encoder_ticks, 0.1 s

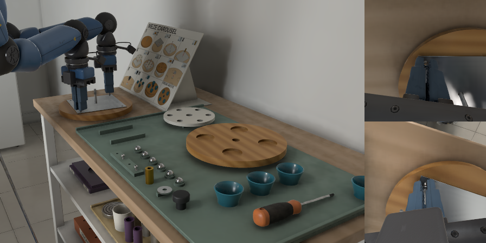R joints -51 14 84 0 -98 -167, 358 132 43, 0 0 -100, -62 79 0, 8. L joints 10 7 94 0 -101 167, 475 283 48, 0 0 -100, -6 -100 0, 8. Torso joints 818. Base. Camera 235 -1126 429, 32 88 -34, 94 -34 0
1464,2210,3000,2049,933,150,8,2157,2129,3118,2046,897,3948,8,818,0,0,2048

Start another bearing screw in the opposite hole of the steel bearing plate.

1464,2210,2999,2048,935,150,0,2156,2128,3114,2046,901,3949,0,818,0,0,2048
